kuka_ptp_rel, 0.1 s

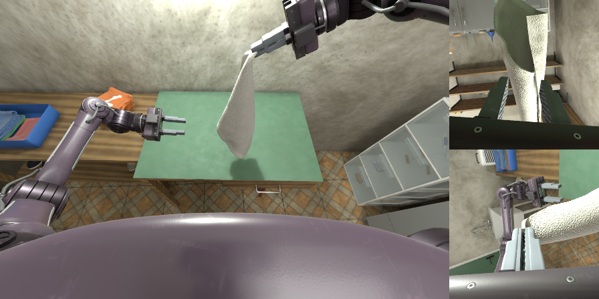R joints 129 55 -122 101 -19 52 -4, 520 -76 537, 1 86 -50, -1 -50 -86, 3. L joints 30 42 -25 71 -82 37 -6, 501 156 267, 3 -98 -18, 98 0 18, 38. Torso joints 826. Base. Head 0 60. Camera 123 0 760, 50 0 -87, 0 -100 0

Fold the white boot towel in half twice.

R: PTP_REL {A1 0.05, A2 -0.09, A3 0.08, A4 -0.13, A5 -0.03, A6 0.10, A7 0.11}
R: GRIP(0.0)
L: PTP_REL {A1 0.25, A2 0.33, A3 -0.99, A4 -0.10, A5 0.63, A6 0.88, A7 0.28}
